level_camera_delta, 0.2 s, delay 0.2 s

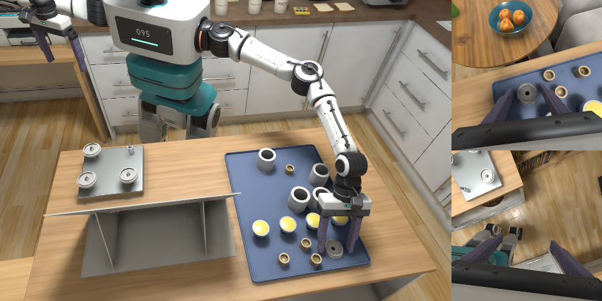R -529 604 916, 0 100 0, -94 0 35, 128. L 351 812 356, 2 89 -46, -100 0 -3, 75. Base. Camera 837, 3 75 66, 100 -5 0

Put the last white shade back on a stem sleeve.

R500500500 L500504500500500500473 B500500500
